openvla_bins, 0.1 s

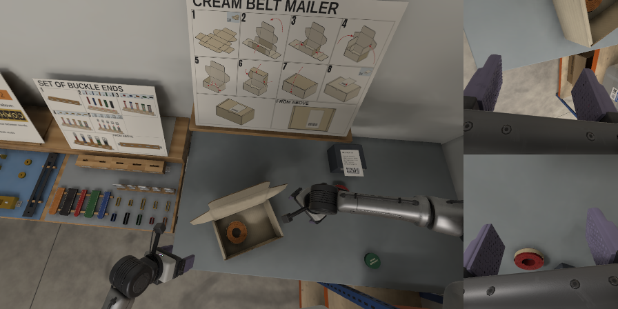R 259 189 746, 0 36 93, -61 -74 29, 93. L -166 323 655, 44 17 88, 87 13 -47, 80. Base. Head -8 69. Camera 887, 0 -36 -93

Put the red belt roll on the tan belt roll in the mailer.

146 121 131 128 125 121 253 128 128 128 128 128 128 217 128 128 128 128 128
